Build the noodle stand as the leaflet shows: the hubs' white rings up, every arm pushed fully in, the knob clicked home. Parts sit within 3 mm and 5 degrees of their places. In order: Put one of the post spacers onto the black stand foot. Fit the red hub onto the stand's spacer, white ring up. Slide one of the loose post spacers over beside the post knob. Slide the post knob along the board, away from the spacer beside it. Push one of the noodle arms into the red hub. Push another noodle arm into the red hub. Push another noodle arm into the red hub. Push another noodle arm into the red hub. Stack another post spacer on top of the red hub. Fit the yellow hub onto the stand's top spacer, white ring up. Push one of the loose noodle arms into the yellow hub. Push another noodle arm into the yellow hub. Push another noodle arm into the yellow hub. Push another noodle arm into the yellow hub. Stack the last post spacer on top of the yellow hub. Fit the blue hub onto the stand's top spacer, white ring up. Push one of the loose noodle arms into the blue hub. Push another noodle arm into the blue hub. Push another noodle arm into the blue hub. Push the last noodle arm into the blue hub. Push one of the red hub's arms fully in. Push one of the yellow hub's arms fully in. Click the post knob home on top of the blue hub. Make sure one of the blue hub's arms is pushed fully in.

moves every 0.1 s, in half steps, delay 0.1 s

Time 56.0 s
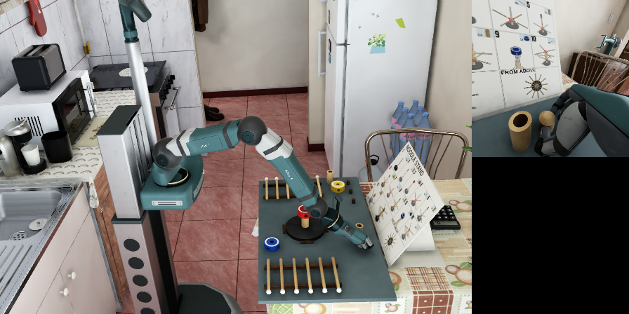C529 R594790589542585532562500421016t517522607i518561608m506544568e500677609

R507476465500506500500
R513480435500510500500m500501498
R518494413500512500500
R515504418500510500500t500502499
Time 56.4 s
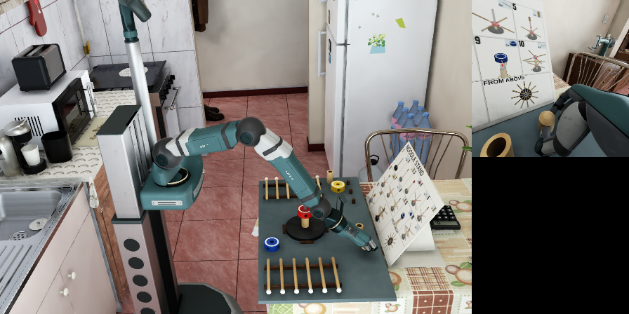C529 R596786579543585531558500418016t517522607i518561608m506544565e499677606

R511508440500508500500i501494498m500500499
R505514469t500503499i501494497
R501518485m500500499
R499514493m500500499
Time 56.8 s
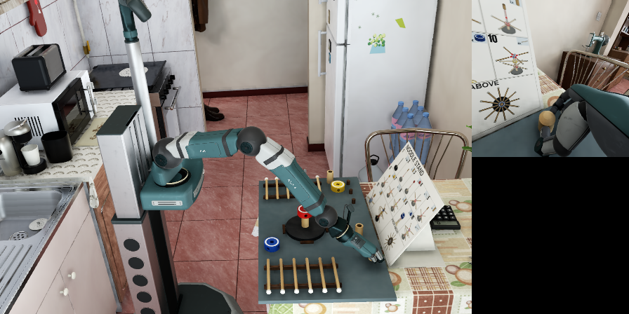C529 R598789569544585529554500416016t517522607i518561608m506545564e499683601

R500504496
Rt499503498
R498500499500500500500
hold
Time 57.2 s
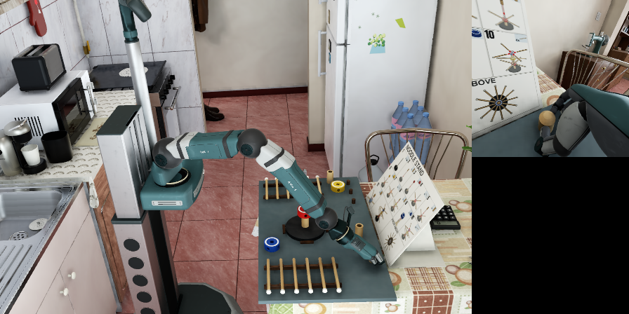C529 R599790568544585528554500416016t518522607i518562608m506545563e500684600

hold
hold
Rt500501499i501497498
Rt501500500i500499500
Rt500498500i500502500
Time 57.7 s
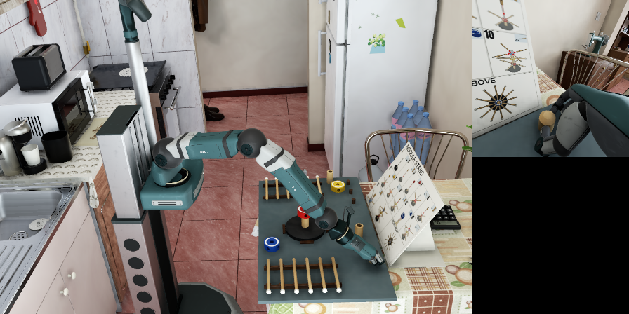C529 R598790568544585528554500416016t517522607i518562608m506545563e500684600

Rt499495500i499504500
Rt497490503i498516499m500499503
Rt497491504m500499506
R502500501t499498500i499510499m500498507
